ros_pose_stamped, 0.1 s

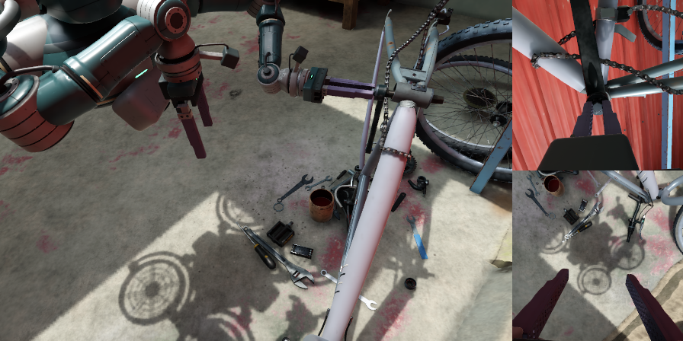R 292 38 695, 0 1 -100, 67 -74 -1, 80. L 442 381 661, 91 41 -3, -41 91 8, 13. Camera 729 -195 1095, -53 42 -73, 71 70 -12
right_pose: {position: {x: 0.2925, y: 0.0380, z: 0.6946}, orientation: {x: -0.933, y: -0.360, z: -0.003, w: 0.005}}
right_gripper: {position: 0.0800}
left_pose: {position: {x: 0.4422, y: 0.3809, z: 0.6611}, orientation: {x: -0.122, y: 0.706, z: 0.173, w: 0.676}}
left_gripper: {position: 0.0127}

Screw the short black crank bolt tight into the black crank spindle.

right_pose: {position: {x: 0.2922, y: 0.0380, z: 0.6942}, orientation: {x: -0.933, y: -0.360, z: -0.003, w: 0.005}}
left_pose: {position: {x: 0.4422, y: 0.3809, z: 0.6601}, orientation: {x: 0.067, y: 0.715, z: 0.341, w: 0.607}}
left_gripper: {position: 0.0000}
